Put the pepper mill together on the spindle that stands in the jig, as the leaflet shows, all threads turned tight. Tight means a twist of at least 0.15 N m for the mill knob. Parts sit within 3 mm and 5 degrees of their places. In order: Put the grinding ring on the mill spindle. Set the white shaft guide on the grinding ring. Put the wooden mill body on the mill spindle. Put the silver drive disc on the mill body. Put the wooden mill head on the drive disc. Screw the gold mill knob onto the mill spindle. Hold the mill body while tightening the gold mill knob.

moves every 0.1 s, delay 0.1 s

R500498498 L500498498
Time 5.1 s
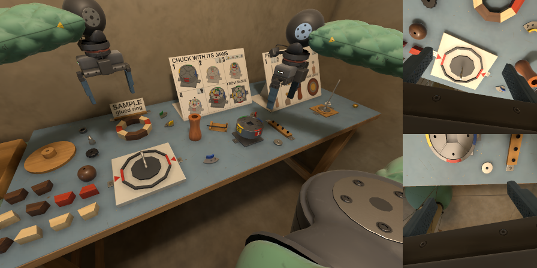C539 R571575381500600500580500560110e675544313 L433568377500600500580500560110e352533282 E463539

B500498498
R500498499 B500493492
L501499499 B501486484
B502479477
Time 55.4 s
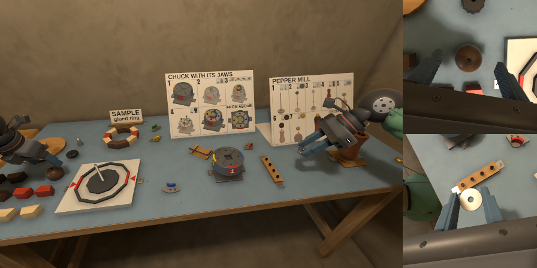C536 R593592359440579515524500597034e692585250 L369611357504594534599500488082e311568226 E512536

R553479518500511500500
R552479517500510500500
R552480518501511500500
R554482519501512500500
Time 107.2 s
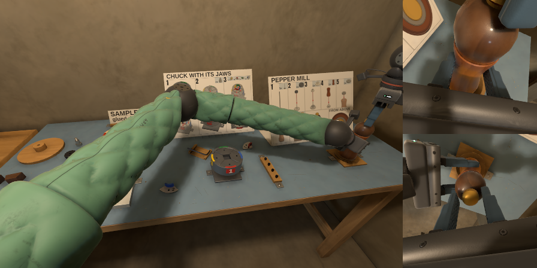C536 R651585379500600500564500577036e688563263 L654609380582546534539500408042e485561371 E512536

R499498499500444500500
R499498499500443500500e499498503
R499498500500442500500
R499498499501442500500
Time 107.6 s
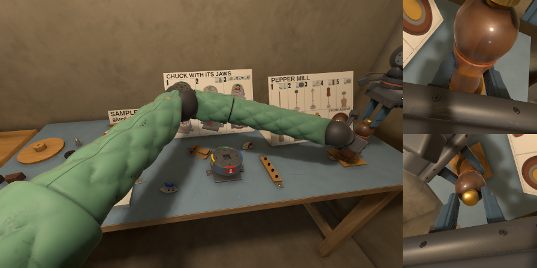C536 R651585379500600499477501597036e689562263 L654609380582546534539500408042e485561371 E512536

R499499499500442500500
R499499499500442500500
R499498500500443500500
R499498499500441500500
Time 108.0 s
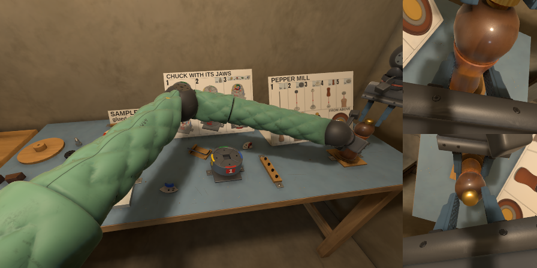C536 R651585379500600499413500549036e688563263 L654609380582546534539500408042e485560371 E512536

R499498499500442500500e499498503
R498499499500442500500
R499498500501442500500
R499498499500442500500
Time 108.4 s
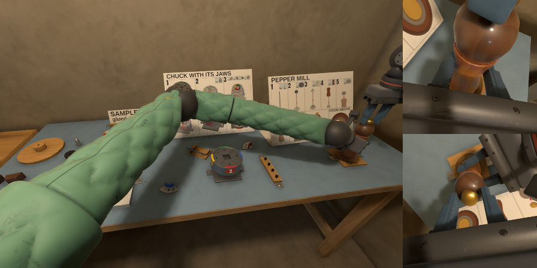C536 R651585379500600500402500478036e689562263 L654609380582546534539500408042e485561371 E512536

R499498499500443500500
R499498499500443500500
R499499500500442500500
R499498499500442500500e499499503
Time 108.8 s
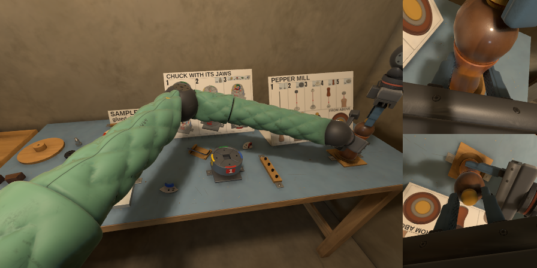C536 R651585379500600500449500414036e689562263 L654609380582546534539500408042e485561371 E512536

R498498499500442500500
R499498499500443500500
R499499500500442500500
R499499500500442500500
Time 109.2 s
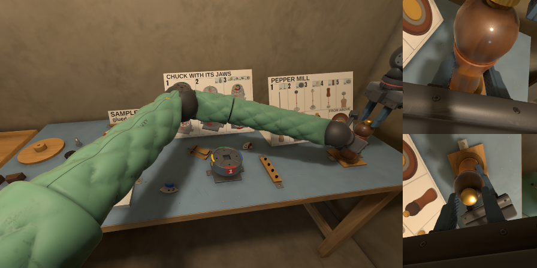C536 R651585379500600500539500408036e689562262 L654609380582546534539500408042e485561371 E512536

R499498499500442500500
R499498499500441500500
R499498499500443500500e499498503
R498499499500445500500
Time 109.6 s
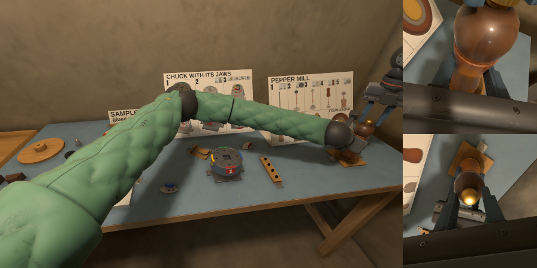C536 R651585379500600500591501458036e689562262 L654609380582546534539500408042e485561371 E512536

R499498499500465500500
hold
R499498500
R498498500500500499464
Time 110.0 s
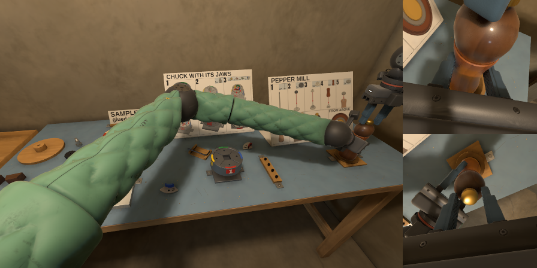C536 R651585379499600500599501487036e689561262 L654609380582546534539500408042e485561371 E512536

hold
R499498499
hold
hold
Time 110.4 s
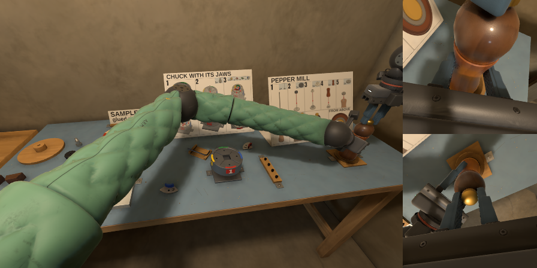C536 R651585379500600500599500487024e689561262 L654609380582546535539500408042e485561371 E512536

hold
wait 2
R499499499500523500500
R499499499500546500500
R499499499500558500500
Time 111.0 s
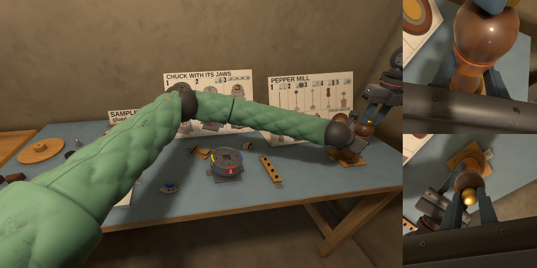C536 R651585379500600500586500448024e689562262 L654609380582546535539500408042e485561371 E512536

R499499499500558500500
R499499499500558500500
R499499499500558500500e498502505
R499499499500557500500
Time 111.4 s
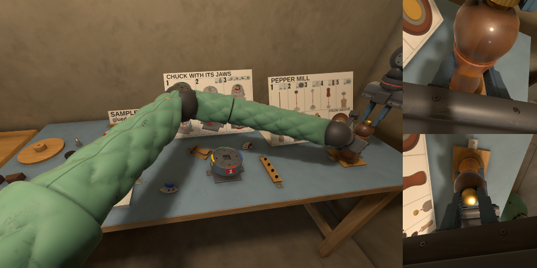C536 R651585379500600500530500405024e689563263 L654609380582546534539500408042e485561371 E512536

R499499499500558500500
R499499499500558500500
R499499499500559500500e498500506
R499499499500557500500
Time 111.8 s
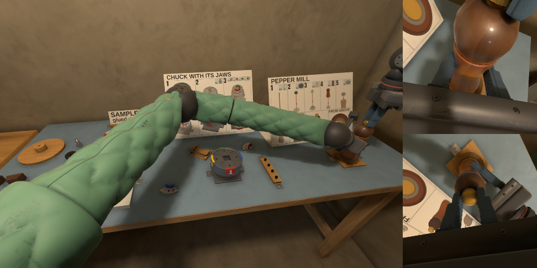C536 R651586379500600500449500414024e689563263 L654610380582546534539500408042e485561371 E512536

R499499499500557500500
R499499499500557500500
R499499499500558500500
R498499499500559500500
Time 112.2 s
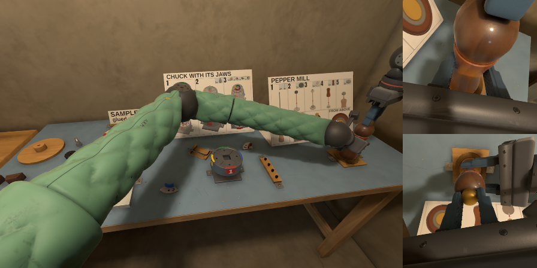C536 R651585379500600500402500479024e689563263 L654609380582546535539500408042e485561371 E512536

R498499499499558500500e498501505
R498499499499558500500
R499499499500557500500
R498499499500558500500
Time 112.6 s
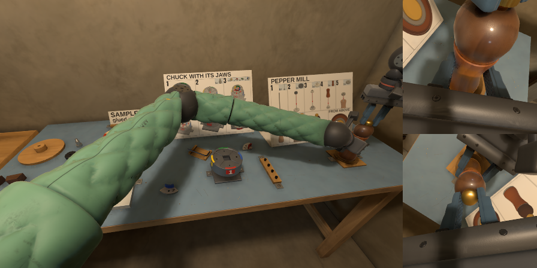C536 R651586379500600500418500557024e689563263 L654610380582546534539500408042e485561371 E512536

R498499499500556500500 L499506499
R498499499500543500500
R499498499500494500500 L499505499
hold
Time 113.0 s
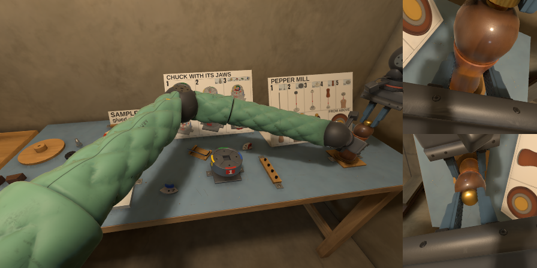C536 R651586379500600500452500587024e688564263 L654610380582546534539500408042e485561371 E512536

hold
hold
hold
R499498499500522500500
R499498499500545500500
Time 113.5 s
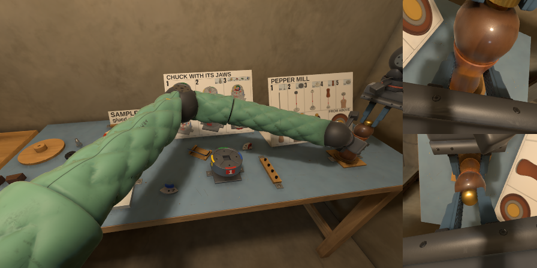C536 R651586379500600500446500584024e688564263 L654610380582546535539500408042e485561371 E512536

R499498499500557500500
R499498499500555500500e498502505
R499498499500536500500
hold
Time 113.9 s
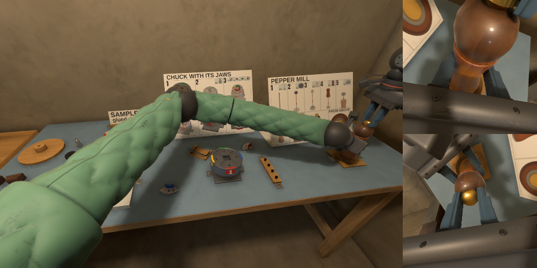C536 R651586379500600500516500599024e688565263 L654610380582546534539500408042e484561371 E512536

hold
hold
R499498499500501499527 L498505500500499501532
hold
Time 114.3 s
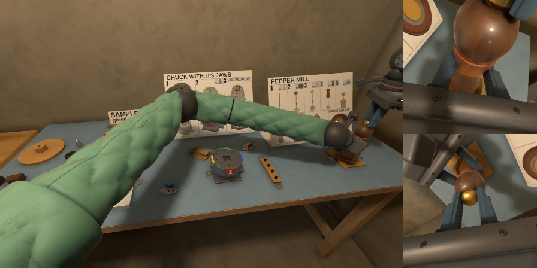C536 R651586379500600500521500598024e688565263 L654610380582546534538500408046e484561371 E512536

R499498499499501500500
R498498499
hold
hold
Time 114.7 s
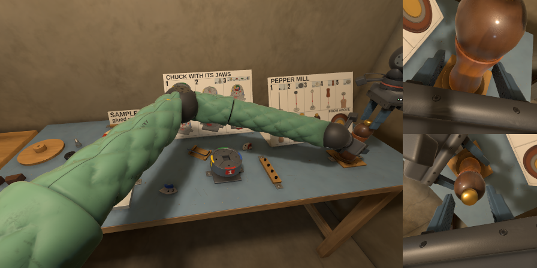C536 R651586378500600499522501597051e688565263 L653612380581547534539500408074e484562371 E512536

R498492499 L494497497
R499482500e498494506 L486496493
R498471500 L478494490
R498462499 L474493488
